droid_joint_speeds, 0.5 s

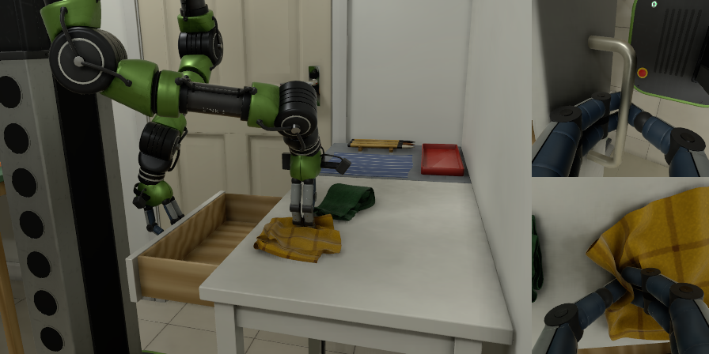R joints -22 4 77 39 -69 101, 449 -6 824, 0 -1 -100, 0 -100 1, 0, tips 0 -2 144, 12 10 146, -12 11 146. L joints -87 -26 86 23 -63 76, 99 71 722, 34 0 -94, -94 -1 -34, 0, tips 0 7 143, 12 0 144, -12 0 145. Torso joints 771. Base. Camera 659 -854 1154, -31 91 -27, 95 32 -4

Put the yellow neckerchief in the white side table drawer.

[0.19, -0.21, 0.75, -0.03, -0.54, 0.19, 1.00, 0.000, 0.000, 0.000, 0.000, 0.000, 0.000, 0.000, 0.000, 0.000, 0.00, 0.00, 0.00, 0.00, 0.00, 0.00, 1.00, 0.000, 0.000, 0.000, 0.000, 0.000, 0.000, 0.000, 0.000, 0.000, 0.000, 0.000, 0.000, 0.000]
